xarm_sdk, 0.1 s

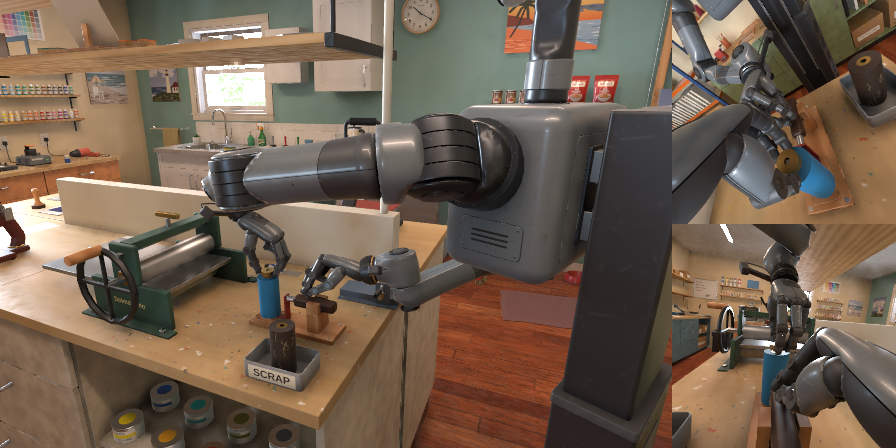R 458 156 103, 39 62 -68, 86 1 50, 0, tips 14 43 122, 24 49 124, 6 53 124, -13 42 59. L 559 200 139, 0 0 -100, 80 60 0, 27, tips 18 -27 122, 26 -73 125, 6 -67 123, -14 -42 57. Base. Camera -234 692 529, 71 -64 -29, -67 -74 -1
right.set_servo_cartesian([457.9, 156.0, 102.8, 143.2, -32.5, 112.2])
right.set_gripper_position(0)
right.move_thumb(14.3, 42.7, 122.4)
right.move_index(23.6, 49.0, 124.3)
right.move_middle(5.6, 52.8, 124.3)
right.move_ring(-13.4, 42.1, 59.0)
left.set_servo_cartesian([558.8, 199.6, 138.5, 180.0, 0.0, 126.6])
left.set_gripper_position(235)
left.move_thumb(18.4, -27.1, 122.2)
left.move_index(25.9, -73.5, 124.8)
left.move_middle(5.6, -66.9, 123.0)
left.move_ring(-13.5, -42.4, 56.6)
base.move(0.0, 0.0, 0.0)

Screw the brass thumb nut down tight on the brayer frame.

right.set_servo_cartesian([458.8, 154.9, 92.5, 144.5, -32.3, 111.4])
right.move_thumb(18.4, 56.8, 117.4)
right.move_index(23.2, 42.8, 121.4)
right.move_middle(5.6, 43.4, 120.5)
right.move_ring(-13.4, 41.9, 57.7)
left.set_servo_cartesian([558.6, 201.7, 137.5, 180.2, -0.4, 126.4])
left.set_gripper_position(375)
left.move_thumb(17.4, -17.6, 122.8)
left.move_index(26.9, -79.5, 124.4)
left.move_middle(5.6, -76.6, 123.6)
left.move_ring(-13.5, -41.4, 61.1)
base.move(0.1, 0.0, 0.0)
